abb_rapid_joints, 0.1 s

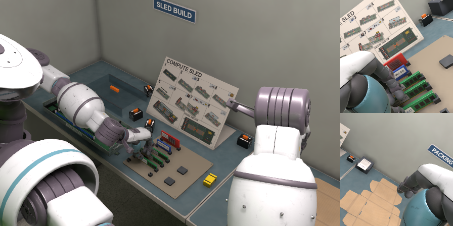R joints 2 81 62 119 90 -103 21, 429 -545 531, 0 0 -100, 100 0 0, 119, tips 21 -14 152, 30 130 154, 6 130 155. L joints 92 42 -106 128 18 -82 100, 581 59 60, 17 1 -99, -99 0 -17, 14, tips 21 -41 153, 33 -74 155, 9 -75 155. Torso joints 528. Base. Camera -206 -756 1133, 60 52 -60, 67 -75 2
T_ROB_R: MoveAbsJ [2.4,80.8,62.1,119.0,90.3,-103.0,21.2], vmax, fine, tool0;
T_ROB_R: g_MoveTo 119.0;
T_ROB_R: Set_thumb [21.3,-13.6,151.9];
T_ROB_R: Set_index [29.9,129.6,153.6];
T_ROB_R: Set_middle [5.8,130.3,154.5];
T_ROB_L: MoveAbsJ [91.9,42.0,-106.4,128.2,18.3,-81.9,99.9], vmax, fine, tool0;
T_ROB_L: g_MoveTo 13.5;
T_ROB_L: Set_thumb [21.3,-40.8,153.1];
T_ROB_L: Set_index [33.3,-74.2,154.5];
T_ROB_L: Set_middle [9.1,-75.1,154.7];
Set_torso [528.0];
Set_base [0.0,0.0,0.0];

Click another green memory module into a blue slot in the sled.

T_ROB_R: Set_thumb [21.2,-13.5,151.9];
T_ROB_R: Set_index [30.0,129.5,153.6];
T_ROB_L: MoveAbsJ [90.8,41.1,-106.6,127.4,16.5,-82.2,100.4], vmax, fine, tool0;
T_ROB_L: g_MoveTo 13.7;
T_ROB_L: Set_thumb [21.5,-41.4,153.1];
T_ROB_L: Set_index [33.8,-74.7,154.6];
T_ROB_L: Set_middle [9.1,-75.0,154.7];
